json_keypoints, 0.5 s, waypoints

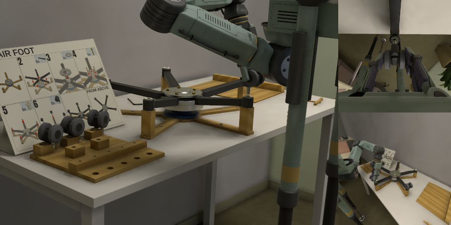R 386 -99 193, -36 1 -93, -2 -100 0, 48. Base. Camera -487 1323 513, 62 -74 -26, -76 -65 3
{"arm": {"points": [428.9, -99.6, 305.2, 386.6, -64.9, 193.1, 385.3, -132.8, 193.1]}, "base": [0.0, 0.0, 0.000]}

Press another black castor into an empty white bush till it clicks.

{"arm": {"points": [429.4, -100.2, 294.2, 386.9, -70.0, 182.1, 385.8, -128.8, 182.2]}, "base": [0.1, 0.0, 0.000]}
